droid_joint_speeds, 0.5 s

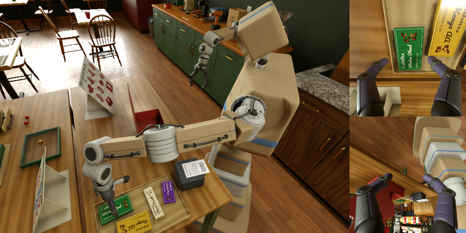R joints 120 62 -119 122 -58 22 -26, 334 -261 175, 0 43 -90, -100 0 0, 66, tips 0 -42 146, 0 41 146. L joints 100 47 -133 45 -66 29 53, 429 569 75, 0 0 -100, -77 64 0, 86, tips 0 52 146, 0 -51 147. Torso joints 502. Base. Camera 89 780 825, 27 -70 -66, -93 -38 2

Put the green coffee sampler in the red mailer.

[0.00, 0.00, 0.00, 0.00, 0.00, 0.00, 0.00, 0.47, 0.000, 0.000, 0.000, 0.000, 0.000, 0.000, -0.20, 0.01, 0.23, -0.11, 0.00, -0.11, -0.08, 0.31, 0.000, 0.000, 0.000, 0.000, 0.000, 0.000, 0.000, 0.000, 0.000, 0.000]
